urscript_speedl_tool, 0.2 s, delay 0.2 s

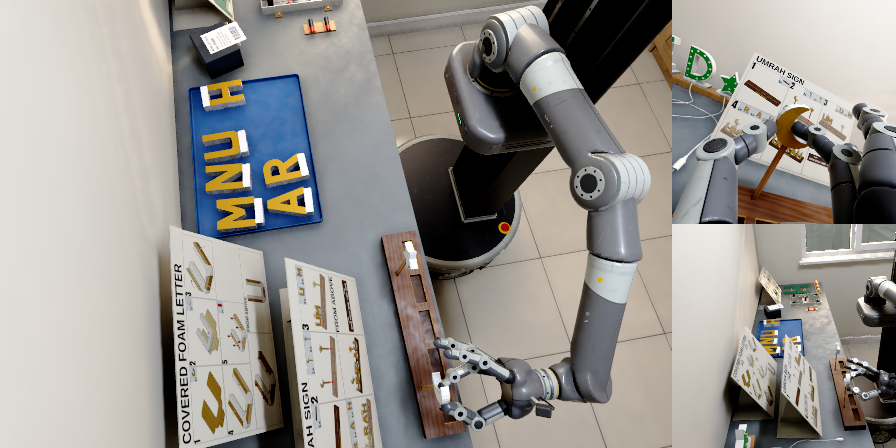R 225 937 -4, -99 -6 -11, -7 -40 91, 18, tips 0 -22 176, 30 95 176, 0 20 178, -30 95 176. Base. Camera 1125, 0 94 35, 100 0 0

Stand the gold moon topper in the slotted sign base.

speedl(in_tool([-0.014, -0.008, -0.001, 0.00, 0.00, 0.00]), a=5)
rq_move(249)
set_thumb([0.000, 0.000, 0.000])
set_index([0.000, 0.000, 0.000])
set_middle([0.000, 0.000, 0.000])
set_ring([0.000, 0.000, 0.000])
set_base([0.000, 0.000, 0.00])
